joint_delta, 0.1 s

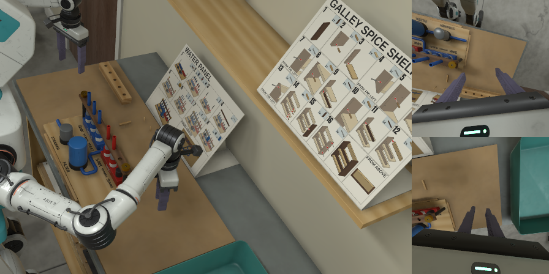R joints 114 62 -97 94 -78 103 -131, 456 -366 204, 0 0 -100, -28 -96 0, 32. L joints 109 62 -87 104 104 -106 -114, 423 315 213, 0 -1 -100, -37 93 -1, 90. Torso joints 366. Base. Camera -77 -1211 1452, 44 57 -69, 87 -48 15

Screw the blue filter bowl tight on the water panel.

L515528471445476495491500 B500500500
